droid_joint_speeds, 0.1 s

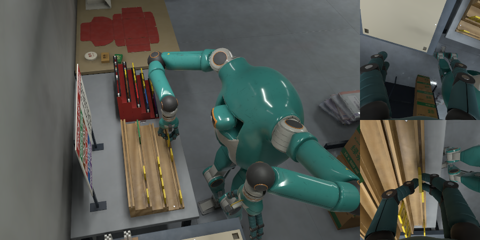R joints 65 57 -60 130 -105 94 98, 329 -161 877, 0 -2 -100, -97 25 0, 0, tips 0 -9 145, 12 9 146, -12 9 146. L joints 116 107 -82 113 -65 104 -58, 332 407 1155, 0 0 -100, 0 -100 0, 126, tips 0 75 145, 12 -74 147, -12 -74 147. Torso joints 477. Base. Camera 717 689 2083, -30 -58 -76, -90 42 4

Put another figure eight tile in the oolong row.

[-0.07, 0.72, 0.36, 0.10, 0.44, -0.09, -0.53, 1.00, 0.000, 0.000, 0.000, 0.000, 0.000, 0.000, 0.000, 0.000, 0.000, -0.01, 0.00, 0.00, 0.01, 0.00, -0.01, 0.00, 0.00, 0.000, 0.000, 0.000, 0.000, 0.000, 0.000, 0.000, 0.000, 0.000, 0.002, 0.000, 0.000, 0.00]
